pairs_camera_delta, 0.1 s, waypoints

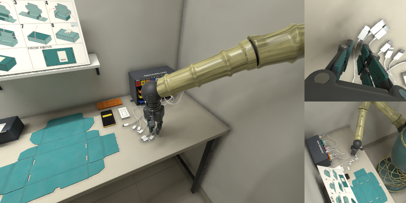R 16 132 672, 7 73 68, -92 -22 33, 22. Base. Camera 531, 0 -83 -56

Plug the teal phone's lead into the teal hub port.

position x=+12 y=+1 z=+18 rotation rx=-0.3 ry=-2.2 rz=-1.5 | base forward=+0 left=+0 turn_left=+0.0
